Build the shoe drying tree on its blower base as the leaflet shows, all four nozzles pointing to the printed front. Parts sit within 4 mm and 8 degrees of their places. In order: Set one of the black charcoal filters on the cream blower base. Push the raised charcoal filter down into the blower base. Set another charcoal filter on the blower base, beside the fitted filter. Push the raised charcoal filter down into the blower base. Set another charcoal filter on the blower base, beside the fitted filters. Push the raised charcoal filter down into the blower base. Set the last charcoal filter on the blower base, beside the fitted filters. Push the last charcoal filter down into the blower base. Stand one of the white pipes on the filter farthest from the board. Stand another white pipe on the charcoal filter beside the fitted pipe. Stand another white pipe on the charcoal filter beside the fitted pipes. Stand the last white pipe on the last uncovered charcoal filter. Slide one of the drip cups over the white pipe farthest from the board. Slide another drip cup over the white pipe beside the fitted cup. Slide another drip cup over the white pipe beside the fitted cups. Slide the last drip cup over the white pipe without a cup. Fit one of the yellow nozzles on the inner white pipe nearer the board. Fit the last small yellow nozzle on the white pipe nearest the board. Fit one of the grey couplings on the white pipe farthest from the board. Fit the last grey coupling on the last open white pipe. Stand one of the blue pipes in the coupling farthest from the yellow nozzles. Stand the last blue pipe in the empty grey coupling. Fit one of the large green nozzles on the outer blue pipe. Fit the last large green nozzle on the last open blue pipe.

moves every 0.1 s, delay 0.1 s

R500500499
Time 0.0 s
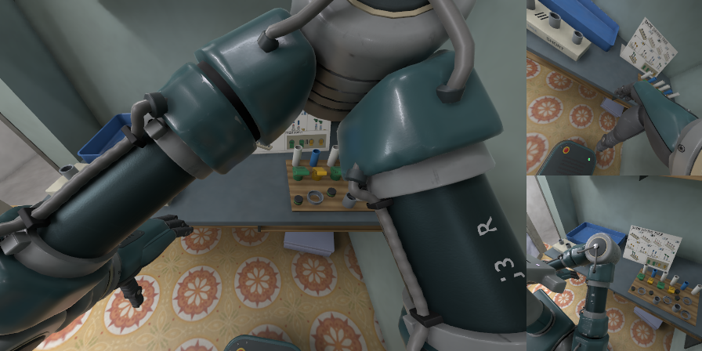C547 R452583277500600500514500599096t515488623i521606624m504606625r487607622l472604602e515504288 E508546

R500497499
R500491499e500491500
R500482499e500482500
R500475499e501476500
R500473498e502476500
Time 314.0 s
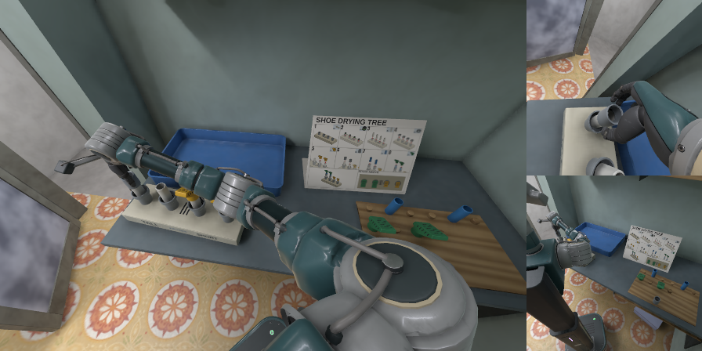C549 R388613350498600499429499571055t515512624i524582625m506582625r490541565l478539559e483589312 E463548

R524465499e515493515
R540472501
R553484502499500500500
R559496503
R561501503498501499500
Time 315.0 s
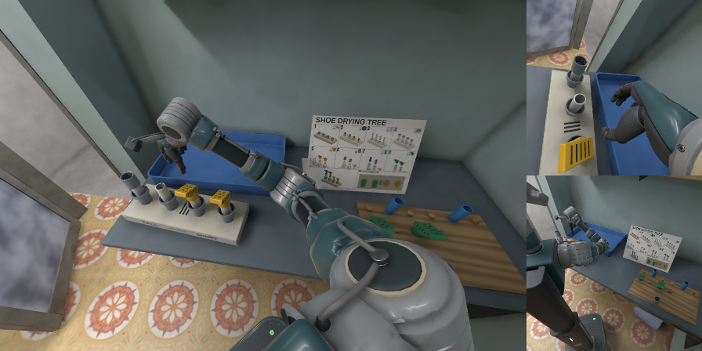C549 R438603352498600497431501572055t515512624i524582625m506582625r490540566l478539559e523599322 E463548

R562503502498501499500e558503497
R562503502498502499500e559500494
R561502502498502500500e559497491
R560502502498501500500
R560502502498501499500
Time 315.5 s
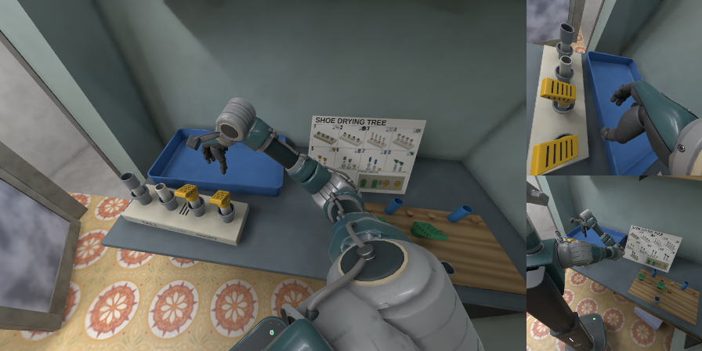C549 R465604353498600494432503573055t515512624i524582625m506582625r490540566l478539559e546600320 E463548

R561503501498501499500
R561503500
R561503500499501500500e556485470
R560502500499502499500e549489467
R560503499e540498463
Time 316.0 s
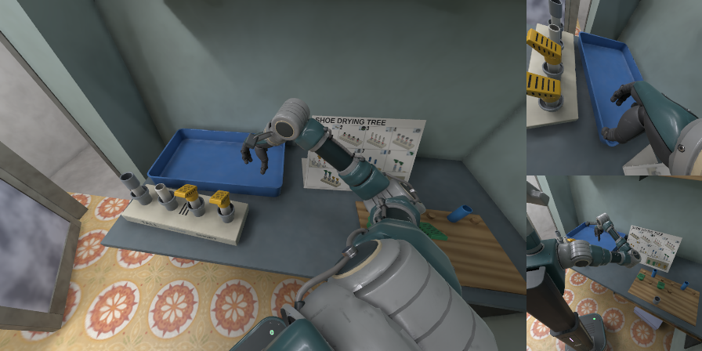C549 R495606354498600492433505574055t515512624i524582625m506582625r490540566l478539559e576594309 E463548

R561503499500502499500e530508460
R561503498e520517458
R562504496501502499500
R562505494
R561506492
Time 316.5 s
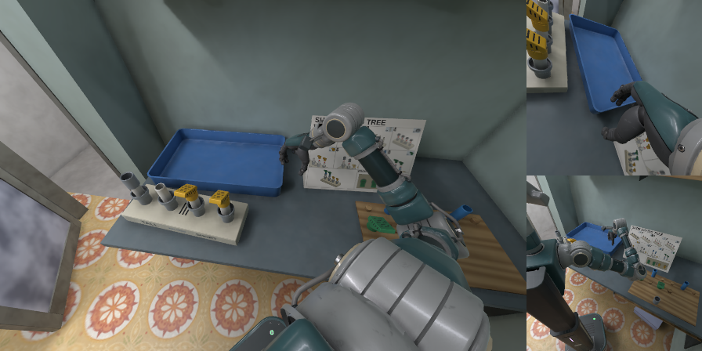C549 R525607354498600493435504576055t515512624i524582625m506582625r490540566l478539559e590598289 E463548

R560507489501501499500
R559508485501502499500
R557510479501502499500
R555511475501502499500
R553513471501502499500
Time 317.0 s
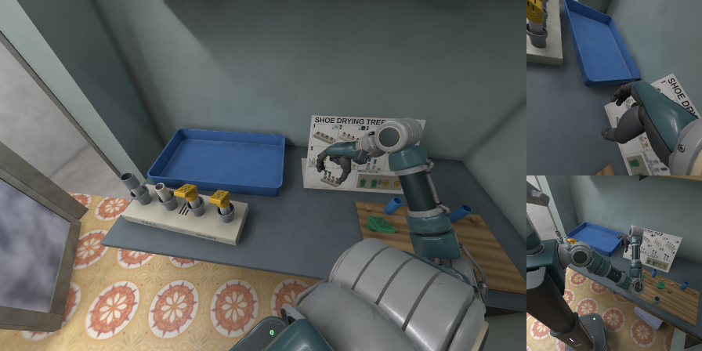C549 R555610347499600495436503577055t515512624i524582625m506582625r490540566l478539559e592606270 E463548

R552512469502501499500
R550513467502501499500
R548513465501501499500
R547513464501501499500
R546513463501501499500
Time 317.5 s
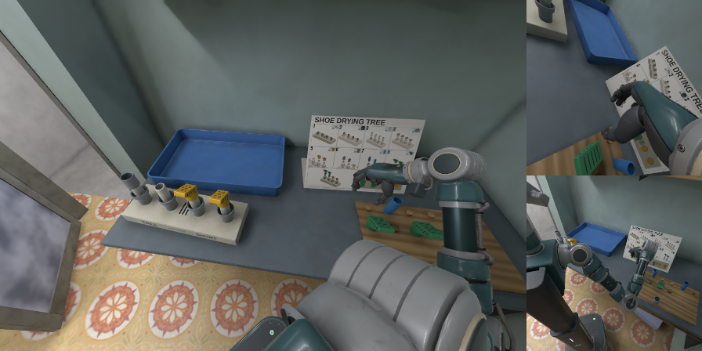C549 R580616332499600498438501578055t515512624i524582625m506582625r490540566l478539559e590611249 E463548

R546514463501501499500
R545514463501501499500
R544514463
R544514462500501499500
R544513462e499494483
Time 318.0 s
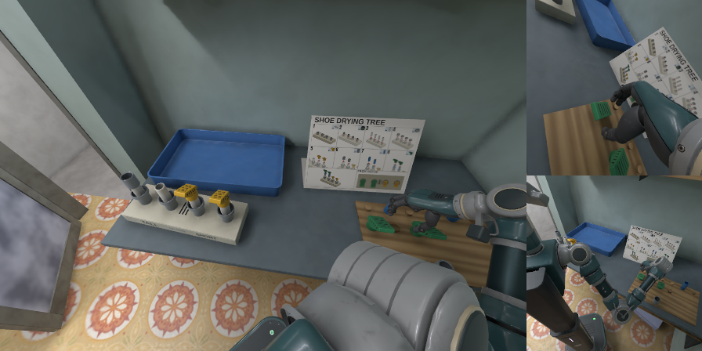C549 R604623314499600500439499579055t515512624i524582625m506582625r490540566l478539559e587611233 E463548

R544513462
R542513464
R541513465
R536513469
R529515475
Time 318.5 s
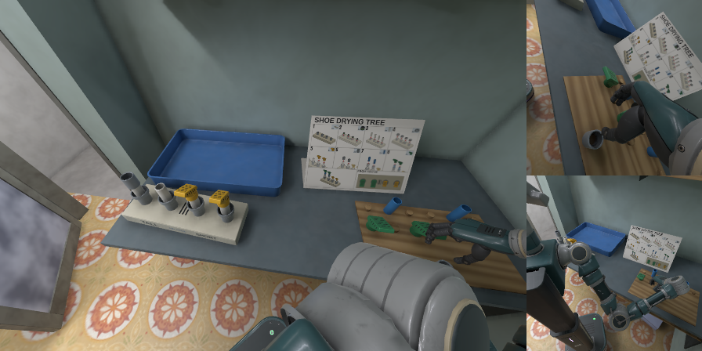C549 R626630295499600500439499579055t515512624i524582625m506582625r490540566l478539559e587606225 E463548

R519518483
R509520492
R502516497
R499508500
R498502500
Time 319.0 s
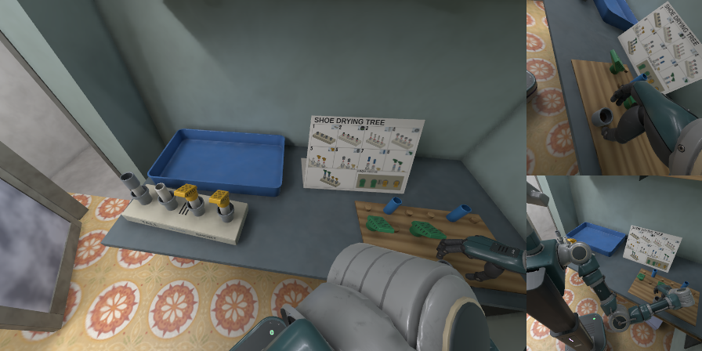C549 R634638289500600500439500579055t515512624i524582625m506582625r490540566l478539559e588605223 E463548

hold
hold
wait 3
R497499502
hold
hold
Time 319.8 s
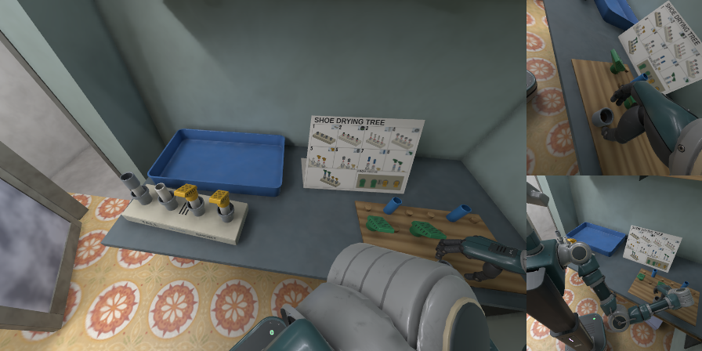C549 R633638290500600500439500579055t515512624i524582625m506582625r490540566l478539559e588605223 E463548

hold
R498506501
R498513503
R498517503
R498516502
R498514500
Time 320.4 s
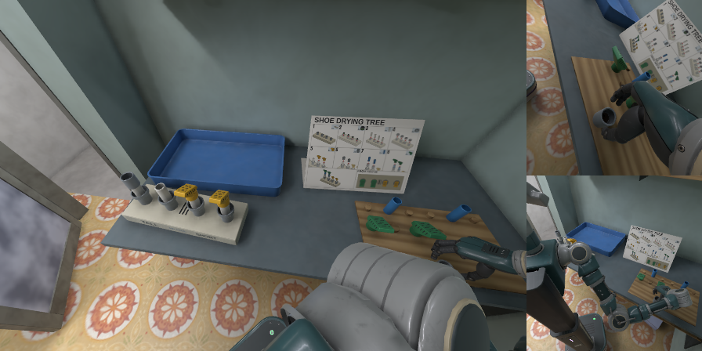C549 R633643291500600500439500579055t515512624i524582625m506582625r490540566l478539559e587607224 E463548

R498511500
hold
hold
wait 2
R499500500
hold
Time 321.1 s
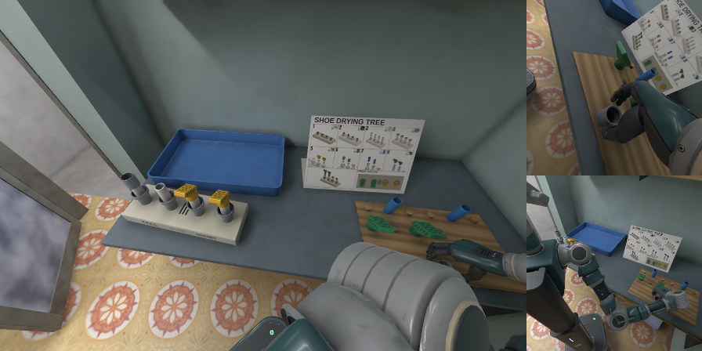C549 R633647291500600500439500579055t515512624i524582625m506582625r490540566l478539559e586608225 E463548

hold
hold
R499500499t500505500i500495500m500496500
R500500499
R500500499t499505500i500495500m500495500
Rt499504500i500495500m500496500
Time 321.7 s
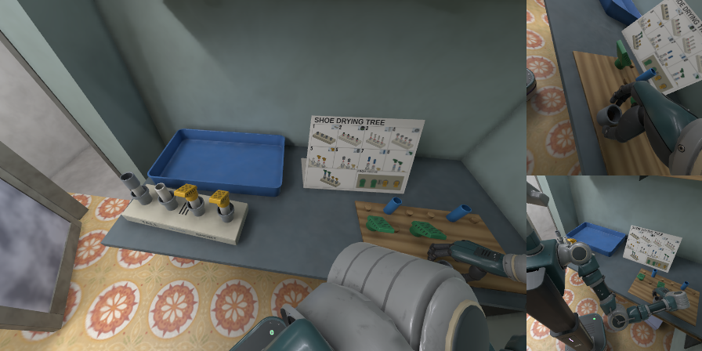C549 R633648290500600500439500579047t516516624i524578625m506578625r490540566l478539559e586608225 E463548

Rt500504500m500496500
Rt500504500i500495500m500496500
Rt500504500i500496500m500496500
Rt500504500i500496500m500496500
Rt500499500i500501500m500496500
Rt500502500i500499500m500499500
Rt501508499i500497500m500498500r500500499l501500499
Rt501511498i500495499m500498499r500500497l501500497
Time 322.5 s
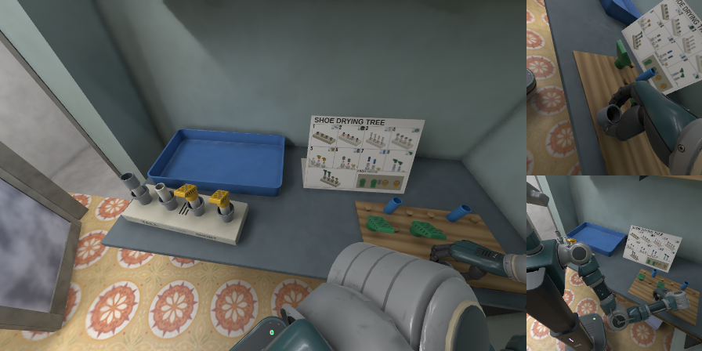C549 R633648290500600500439500579037t515520625i524572625m506571625r490540566l478539559e586608225 E463548

Rt500506499i500498499m500499499
R499498500t500506499i499497499m500497499r500500497l501500497
R499493500t500507499i499496499m500496499r500500497l501501498
R499485500l501501498
R498479500t500509499i499494500m500495499r500500497l500500498
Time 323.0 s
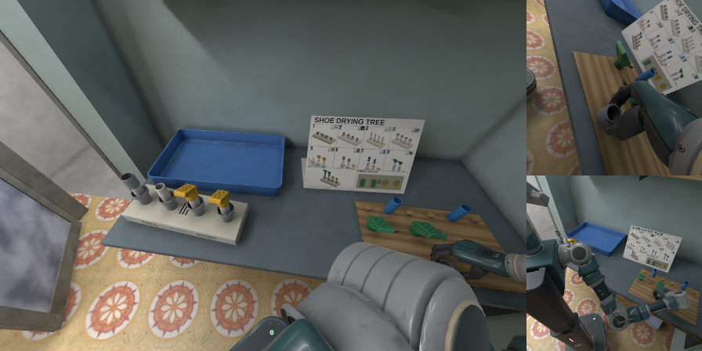C549 R634646290500600500439500579035t515522624i524571625m506572625r490540561l479540555e586608225 E463548

R497473502l500500498
R493466508t501510498i499494499r500501497l500500498
R487460515l500501498e507495506
R477461526t501511498r500501498
R469466534501500501500r500501498l500501499
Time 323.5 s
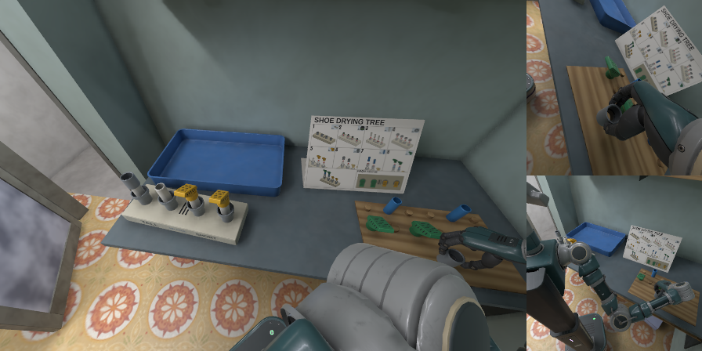C549 R630630294500600500439500579034t515521624i524571625m506571625r490541558l478540552e589604224 E463548

R464474541m500495499r500501499l500501499
R462481543502500501500r500501499
R460488545503499501500t501512498r499502499
R460491545503499502500m500495498
R459492546503499502500i500494499m500494498
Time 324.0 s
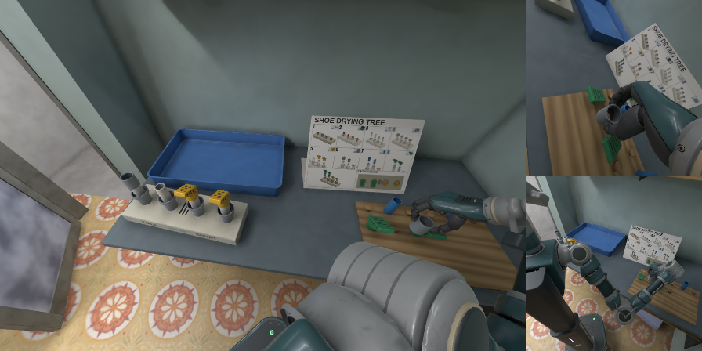C549 R610620317498600503438497579034t515522624i524571625m506571625r490543556l478542551e590608235 E463548

R460493545503500502500
R459493545504500502500t501513497
R458493544504499502500
R456492542504499502500
R455492540504499502500
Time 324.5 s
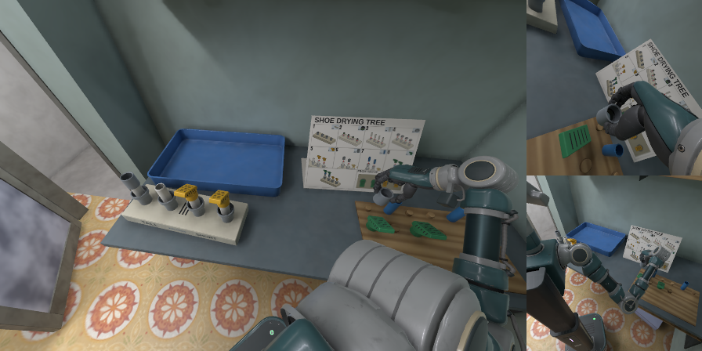C549 R590616339495600508438490578034t515522624i524571625m506571625r489543556l478542551e590611249 E463548

R452492536505500502500
R449492533504500502500
R447491528504499502500
R445491525503499502500
R444491521503499501500e491504526
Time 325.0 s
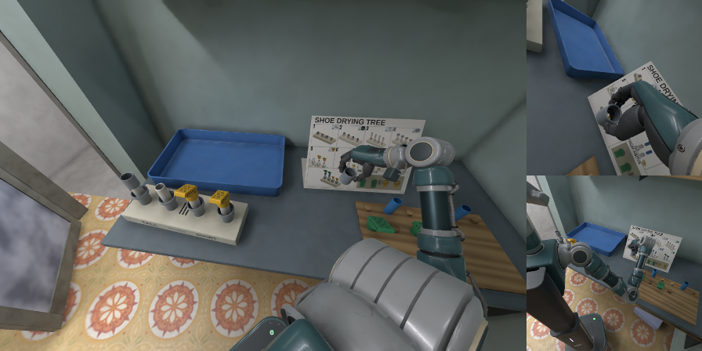C549 R567613354492599514437484576034t515522624i524571626m506571625r489543556l478542551e588612260 E463548

R442491518
R441491514502499501500
R440491511
R440490507
R439490505500499500500
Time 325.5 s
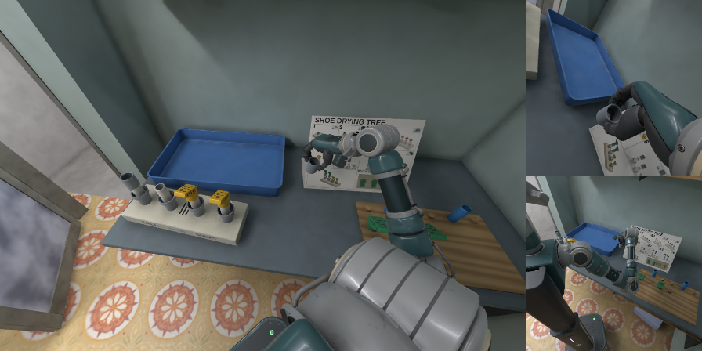C549 R535608362492598517437482576034t515522624i524571626m506571625r489543556l478542551e584612276 E463548

R439491502
R439491499499499500500
R439490496498499500500
R439490494498499499500
R438491491497499499500e473491541
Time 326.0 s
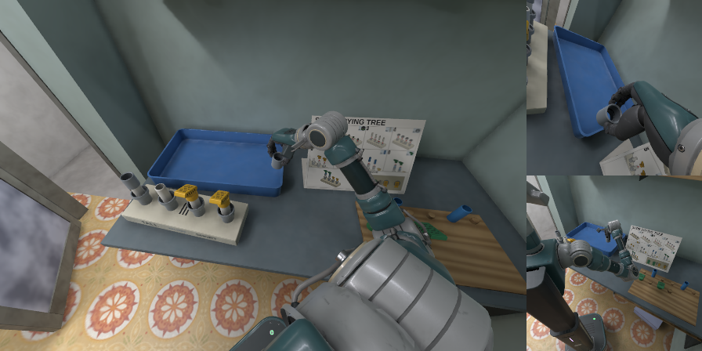C549 R505604362493599514436485575034t515522624i524571626m506571625r489543556l478542551e578606295 E463548

R438492489497499499500i498493498e464495539
R438492488497499499500e456498536
R439491487497498498500e450499533
R440491486496498498500e444500529
R440491486496499498500
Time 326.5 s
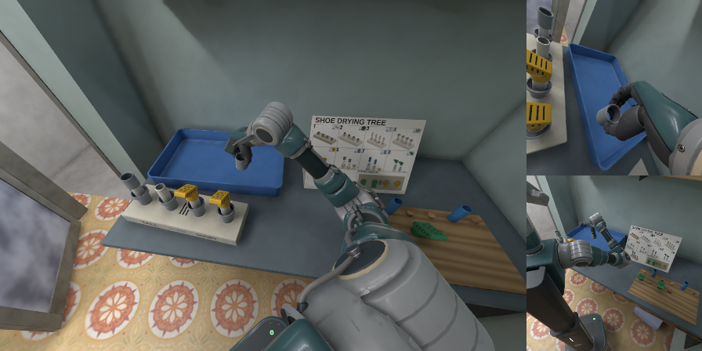C549 R476601357496600508435491575034t515522624i523570625m506571625r489543556l478542551e555605313 E463548

R440491486497499499500
R440491486497499499500
R441491486497499499500
R441491486498499499500
R441491486498499499500
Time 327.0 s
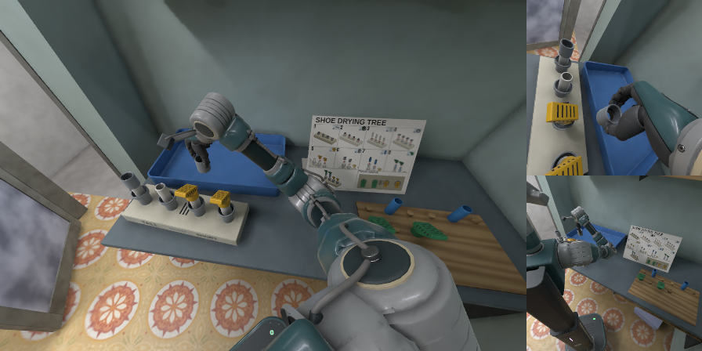C549 R446597350499600502434498575034t515522624i523570625m506571625r489543556l478542551e525601321 E463548

R441492486
R444494486499500499500
R448498487
R457506489
R468515492
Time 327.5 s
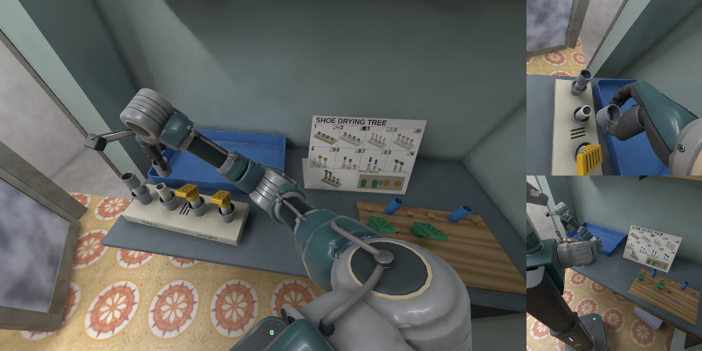C549 R422595345501600500434500575034t515522624i523570625m506571625r489543556l478542551e505596320 E463548

R482521495
R493520497500500501500
R499513498
hold
hold
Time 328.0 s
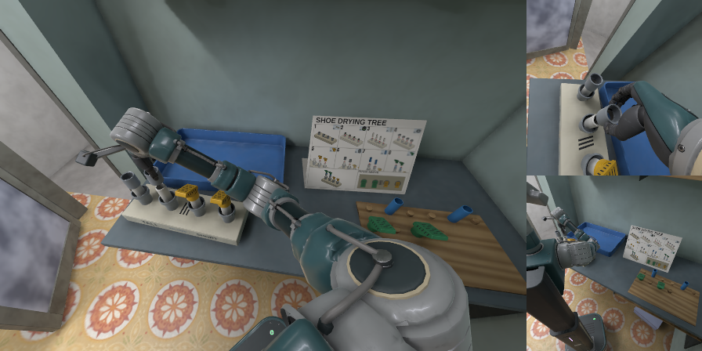C549 R415603344500600500433500575034t515522624i523570625m506571625r489543556l478542551e500599316 E463548

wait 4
R501499497
hold
R501500497
hold
hold
hold
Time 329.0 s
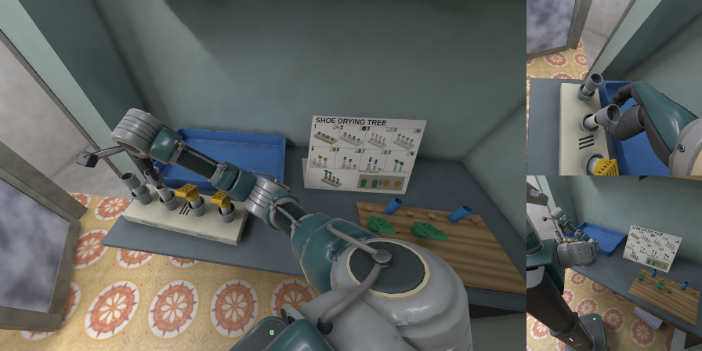C549 R415603343500600500433500575034t515522624i523570625m506571625r489543556l478542551e501599316 E463548

R500504498500500499500
R500508497501500499500
R499511497501500499500
R499510497501500499500
R499509498
R500508498
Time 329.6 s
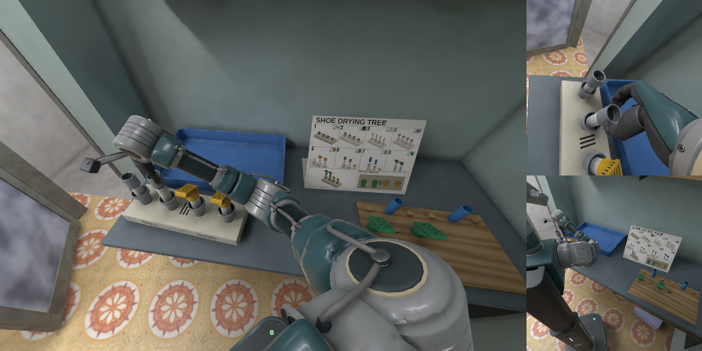C549 R415607343501600501434500575034t515522624i523570625m506571625r489543556l478542551e501601315 E463548

R500507498
R500506498
R500505499
R500504499
Rt500513498i500494499m500494498
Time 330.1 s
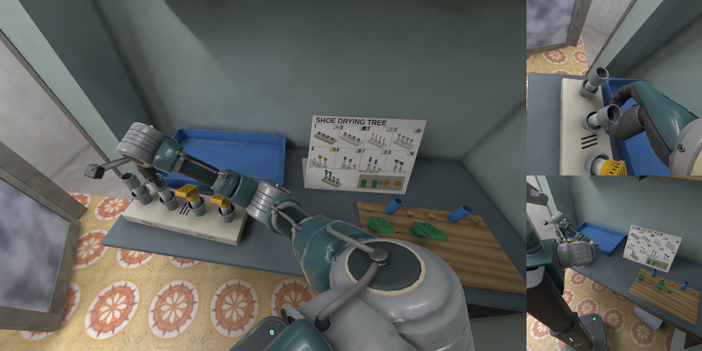C549 R415611343501600501433500575034t515522624i523570625m506571625r489543556l478542551e502602314 E463548

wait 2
R500504498t501521495i499490498m500490497r500500501
R499506499500500499500t503532489i498485496m499485494
R500510499t503533488i498484496m499484494
R500513499t503534488i497483495m499484494
R501516499499500499500r500500499
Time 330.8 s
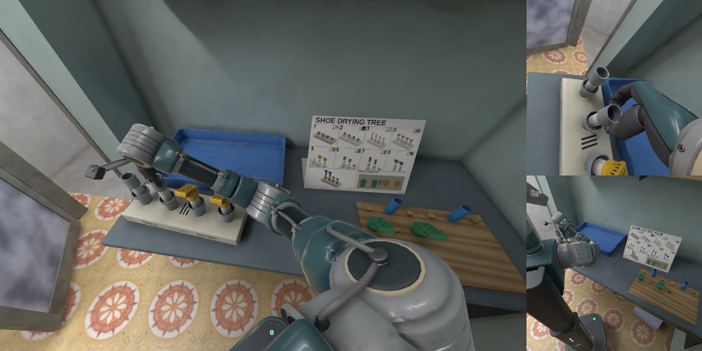C549 R415612343501600502433500575032t515523624i524570625m505570624r490543557l478542551e502603315 E463548

R500517499m500483494
R500518500
R500518499
R501515499
hold
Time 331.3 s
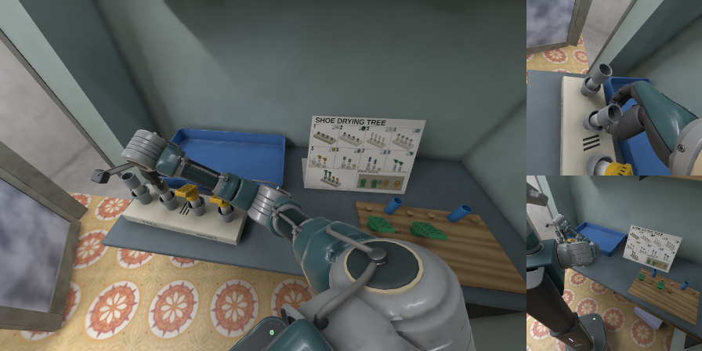C549 R414616344501600501433500575032t515523624i524570625m505570624r490543556l478542551e503604314 E463548

R501506499m500484495
R501502499
R501502499
hold
hold
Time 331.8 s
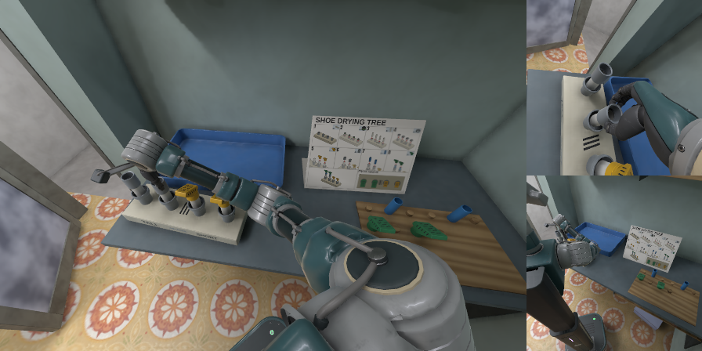C549 R415615344502600501433501575032t515523624i524570625m505570625r490543556l478542551e503604314 E463548

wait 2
Rt501518496i499491499m501492498
Rt500499500i500499500m500499500
Ri500501500m500501500
Rt500499500i500502500m500501500
Rt500499500i500502500m500502500
Rt500498500i500502500m500503500
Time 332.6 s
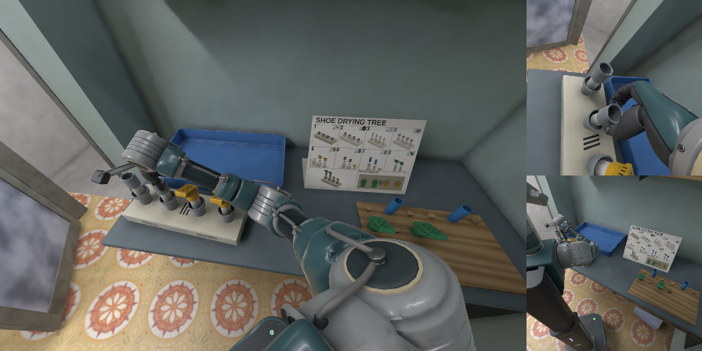C549 R415616343502600501433501575037t515520624i524572625m505572625r490543556l478542551e503604313 E463548

Rt500491500i500509500m500509500r500498503l500499503
Ri500510500m501508500r500497504
Rt500494500i500506500r500498507l501498506
Rt500499500
Rr500500504l500500503
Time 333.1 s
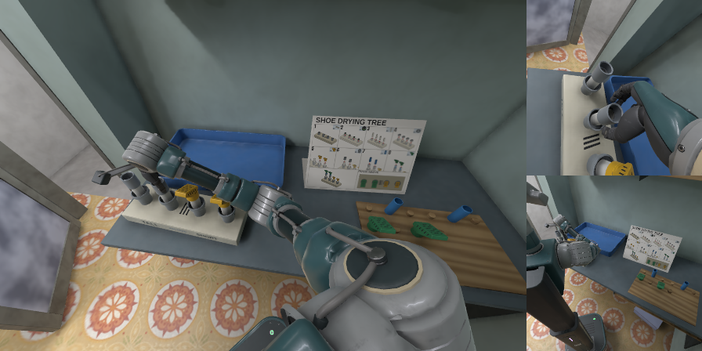C549 R415616343502600501433501575054t515512624i524582625m506581625r490540562l478540556e503604313 E463548

Rl500500502
R500492499r500500502
R500480499r500500502
R508469501l501500501
R521467506
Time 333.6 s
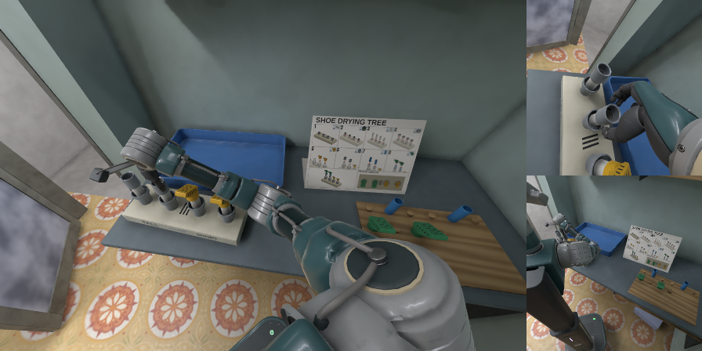C549 R415613343502600501434501575053t515513624i524581625m506581625r490540565l478539558e503603314 E463548

R536474512
R548487517
R554499519500501500500e546504509
R555505520500503500500
R555506520500506501500
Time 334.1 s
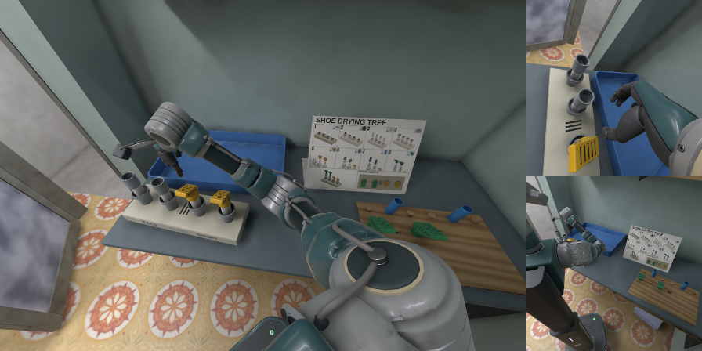C549 R436603351502600501434500575053t515513624i524581625m506581625r490540566l479539559e520602320 E463548

R555506519500508501500
R555506519500510502500
R555506518500512502500
R556507516500512502500
R557506514500512502500
